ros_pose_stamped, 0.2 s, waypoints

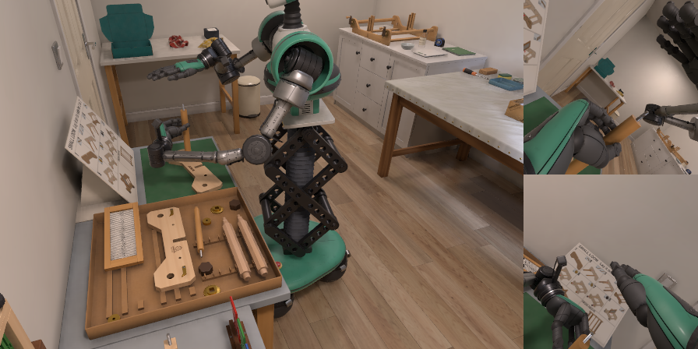R 445 67 295, 43 18 -88, 82 33 47, 30, tips 55 104 74, 27 143 97, 4 154 102, -18 145 98, -39 121 88. L 436 66 172, -74 -67 -4, -67 74 -6, 18, tips 15 -30 124, 21 -63 126, 4 -63 125, -13 -62 122, -28 -59 109. Base. Camera 281 1338 750, -9 -84 -54, -99 11 0
right_pose: {position: {x: 0.4446, y: 0.0672, z: 0.2946}, orientation: {x: 0.543, y: 0.804, z: 0.202, w: 0.134}}
right_gripper: {position: 0.0297}
right_thumb: {thumb_x: 0.0554, thumb_y: 0.1037, thumb_z: 0.0742}
right_index: {index_x: 0.0270, index_y: 0.1433, index_z: 0.0973}
right_middle: {middle_x: 0.0044, middle_y: 0.1536, middle_z: 0.1019}
right_ring: {ring_x: -0.0179, ring_y: 0.1446, ring_z: 0.0976}
right_little: {little_x: -0.0393, little_y: 0.1206, little_z: 0.0883}
left_pose: {position: {x: 0.4363, y: 0.0657, z: 0.1721}, orientation: {x: 0.242, y: -0.679, z: 0.268, w: 0.639}}
left_gripper: {position: 0.0180}
left_thumb: {thumb_x: 0.0147, thumb_y: -0.0298, thumb_z: 0.1241}
left_index: {index_x: 0.0208, index_y: -0.0627, index_z: 0.1257}
left_middle: {middle_x: 0.0044, middle_y: -0.0628, middle_z: 0.1251}
left_ring: {ring_x: -0.0129, ring_y: -0.0618, ring_z: 0.1215}
left_little: {little_x: -0.0278, little_y: -0.0590, little_z: 0.1093}
base: {forward: 0.0000, left: 0.0000, turn_left: 0.000}

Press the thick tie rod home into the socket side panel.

right_pose: {position: {x: 0.4447, y: 0.0672, z: 0.2948}, orientation: {x: 0.543, y: 0.804, z: 0.201, w: 0.134}}
right_gripper: {position: 0.0298}
right_thumb: {thumb_x: 0.0557, thumb_y: 0.1039, thumb_z: 0.0746}
right_index: {index_x: 0.0271, index_y: 0.1433, index_z: 0.0972}
right_middle: {middle_x: 0.0042, middle_y: 0.1532, middle_z: 0.1020}
right_ring: {ring_x: -0.0177, ring_y: 0.1444, ring_z: 0.0975}
right_little: {little_x: -0.0400, little_y: 0.1229, little_z: 0.0850}
left_pose: {position: {x: 0.4366, y: 0.0659, z: 0.1733}, orientation: {x: 0.242, y: -0.679, z: 0.268, w: 0.639}}
left_gripper: {position: 0.0033}
left_thumb: {thumb_x: 0.0149, thumb_y: -0.0544, thumb_z: 0.1152}
left_index: {index_x: 0.0202, index_y: -0.0475, index_z: 0.1205}
left_middle: {middle_x: 0.0043, middle_y: -0.0565, middle_z: 0.1225}
left_ring: {ring_x: -0.0124, ring_y: -0.0576, ring_z: 0.1202}
base: {forward: 0.0000, left: 0.0001, turn_left: 0.000}
